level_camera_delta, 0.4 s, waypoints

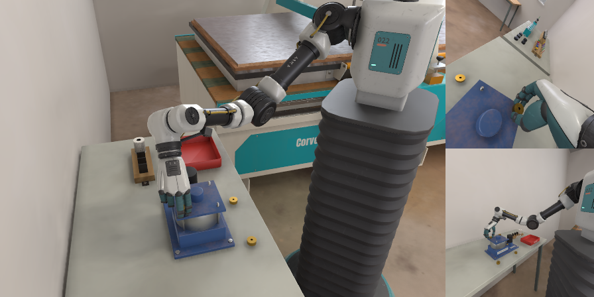R -108 614 692, 0 100 1, 24 1 -97, 16, tips 17 31 124, 24 61 125, 5 63 125, -10 41 57, -22 41 51. Base. Camera 754, 0 53 85, 100 1 0

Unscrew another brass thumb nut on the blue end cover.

R499500498500481500503t500498500i500502500m500503500r500499500l501499501 B500500500
